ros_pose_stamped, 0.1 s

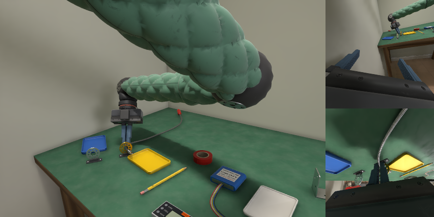R 650 -425 835, -51 14 -85, -27 -96 0, 4. L 408 173 909, 69 -72 -7, -68 -60 -43, 110. Camera -65 -431 1171, 94 -18 -29, -20 -98 -5
right_pose: {position: {x: 0.6500, y: -0.4254, z: 0.8347}, orientation: {x: -0.952, y: 0.131, z: 0.274, w: 0.036}}
right_gripper: {position: 0.0045}
left_pose: {position: {x: 0.4079, y: 0.1729, z: 0.9086}, orientation: {x: 0.593, y: -0.429, z: 0.670, w: 0.124}}
left_gripper: {position: 0.1100}

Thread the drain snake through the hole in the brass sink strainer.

right_pose: {position: {x: 0.6501, y: -0.4253, z: 0.8350}, orientation: {x: -0.953, y: 0.131, z: 0.272, w: 0.036}}
right_gripper: {position: 0.0445}
left_pose: {position: {x: 0.4077, y: 0.1729, z: 0.9087}, orientation: {x: 0.592, y: -0.429, z: 0.670, w: 0.124}}
